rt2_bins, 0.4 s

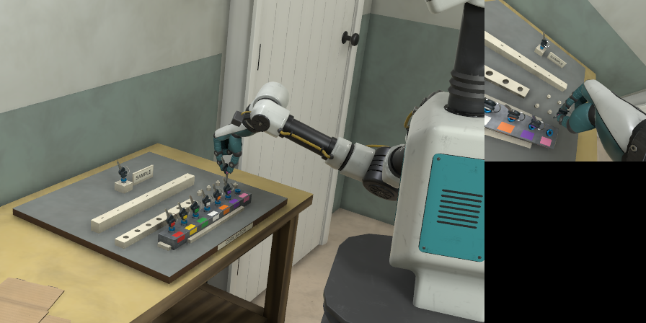R 503 -509 112, 0 -1 -100, 93 -37 0, 0, tips 15 36 124, 16 56 125, 6 45 63, -10 43 56, -22 42 51. Base. Camera 79 1024 773, 23 -90 -38, -96 -28 9

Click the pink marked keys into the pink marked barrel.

0 110 128 124 128 127 127 255 128 128 128 128 128 128 128 128 128 128 128 128 128 128 128 128 128 128
